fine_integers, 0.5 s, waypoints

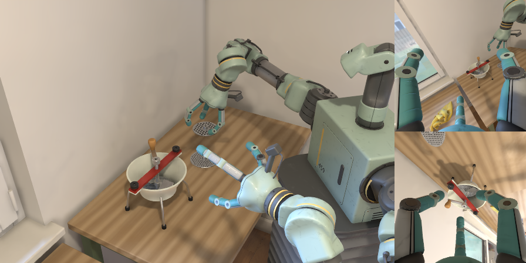R 385 -336 305, 37 -13 -92, 33 95 0, 69, tips 0 -43 147, 37 21 147, -37 21 147. L 430 100 477, 43 -90 -7, -88 -44 17, 142, tips 0 82 147, 71 -41 147, -71 -41 147. Base. Camera 627 789 1050, -16 -81 -56, -98 21 -1
38479,-33643,30533,4525,27109,-927,6939,0,-4260,14680,3732,2111,14695,-3681,2146,14674,43045,10027,47681,16373,-8436,13681,14210,0,8199,14658,7110,-4104,14653,-7110,-4103,14653,0,0,0

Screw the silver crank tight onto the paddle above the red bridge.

done
